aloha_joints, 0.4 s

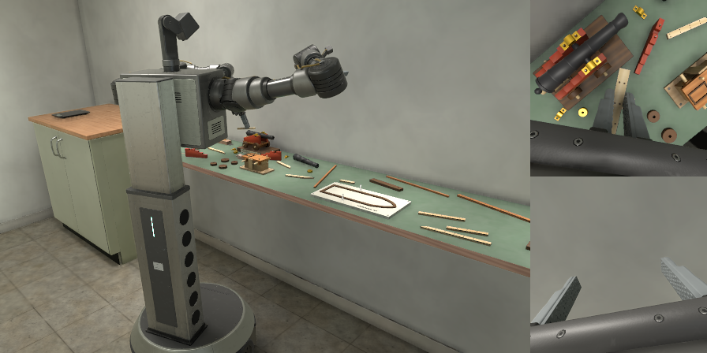R joints 58 108 -34 144 -41 -41 -27, 450 -513 468, 97 -22 -8, -24 -90 -37, 110. L joints 95 6 -93 78 -70 5 -87, 584 -29 164, 10 -30 -95, -95 -32 0, 14. Torso joints 743. Base. Camera -1306 -1008 651, 85 40 -34, 41 -91 -4
[1.658, 0.097, -1.629, 1.364, -1.218, 0.085, -1.520, 0.13, 1.019, 1.893, -0.599, 2.510, -0.719, -0.722, -0.468, 1.00, 0.743, 0.000, 0.000, 0.000]

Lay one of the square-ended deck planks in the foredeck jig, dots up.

[1.657, 0.092, -1.630, 1.360, -1.217, 0.084, -1.519, 0.09, 1.000, 1.918, -0.617, 2.509, -0.662, -0.723, -0.492, 1.00, 0.744, 0.000, 0.000, -0.138]
